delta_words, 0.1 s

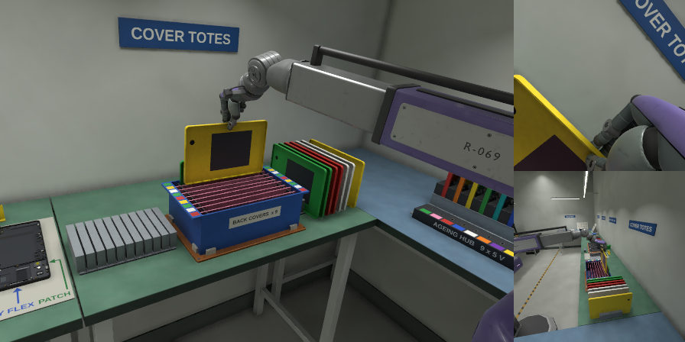R -53 262 950, -3 97 25, -57 -23 79, 0, tips 15 41 122, 23 54 121, 6 53 123, -8 28 65, -16 31 57. Base. Camera 539, 3 38 92, 100 -9 0

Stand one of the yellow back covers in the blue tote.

R left 1 down 11 away 1 tipnear 1t502515493i499494498m499492495r500500498l501500502 B500500500
